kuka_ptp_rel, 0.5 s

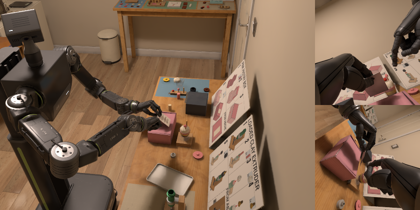R joints 79 43 -92 106 53 -31 -1, 566 -44 131, 48 6 -87, 27 94 22, 0, tips 27 66 79, 24 92 102, 5 34 54, -8 32 49, -18 32 46. L joints 10 27 -38 113 121 33 -85, 555 82 128, 83 -31 -46, -51 -11 -85, 0, tips 13 -35 104, 20 -42 105, 7 -43 104, -8 -36 47, -18 -35 42. Torso joints 701. Base. Camera 737 -993 1029, -14 78 -61, 99 14 -4

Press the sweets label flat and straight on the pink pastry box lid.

R: PTP_REL {A1 -4.54, A2 -11.82, A3 0.93, A4 -10.95, A5 -5.81, A6 0.51, A7 2.53}
L: PTP_REL {A1 -4.97, A2 -2.45, A3 2.45, A4 -3.72, A5 -12.72, A6 -4.46, A7 9.86}
L: SET_middle({middle_x 0.0, middle_y 1.1, middle_z -1.3})
